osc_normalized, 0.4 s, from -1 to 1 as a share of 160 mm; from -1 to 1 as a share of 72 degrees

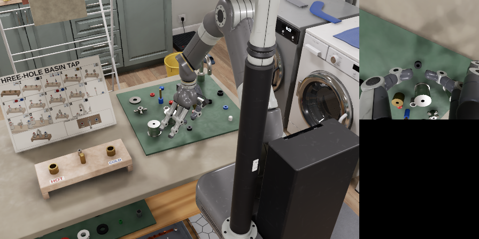R 585 -38 56, 0 0 -100, -26 97 0, 25, tips 0 -26 158, 30 122 159, 0 23 160, -30 122 159. Base. Camera -552 558 1054, 71 -35 -61, -45 -89 -2

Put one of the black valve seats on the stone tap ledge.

[-0.007, -0.004, -0.132, 0.000, 0.000, 0.000, 0.67, 0.000, 0.000, 0.000, 0.000, 0.000, 0.000, 0.000, 0.000, 0.000, 0.000, 0.000, 0.000, 0.000, 0.000, 0.000]
